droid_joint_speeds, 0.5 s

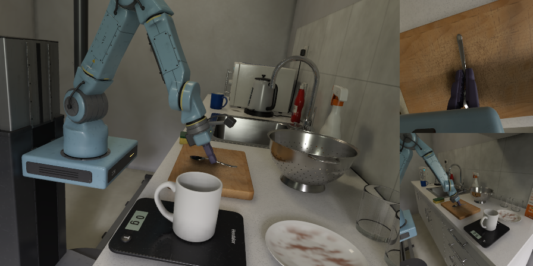R joints 22 23 -1 127 77 13 76, 518 -151 39, 50 0 -87, 0 -100 0, 5. Torso joints 508. Camera 539 -901 322, -8 96 -27, 99 12 11

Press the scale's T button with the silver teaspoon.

[-0.02, 0.00, -0.02, -0.01, -0.03, -0.01, 0.04, 0.71, 0.000]
